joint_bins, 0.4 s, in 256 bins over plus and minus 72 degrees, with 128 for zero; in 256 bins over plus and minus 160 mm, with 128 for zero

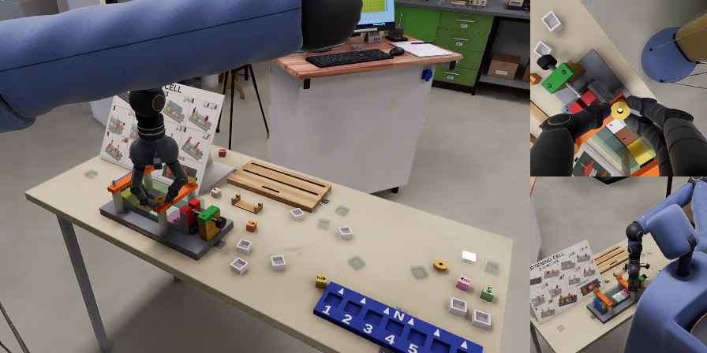R joints 107 49 -119 138 -70 -5 41, 508 -241 137, 0 2 -100, -70 72 1, 19, tips 0 -21 176, 15 20 177, -15 19 178. Torso joints 785. Base. Camera -103 -865 727, 75 40 -53, 48 -88 2

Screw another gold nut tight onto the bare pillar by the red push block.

127 129 129 129 127 127 201 6 128 128 128 128 128 128 128 128 128 127 128 128 128
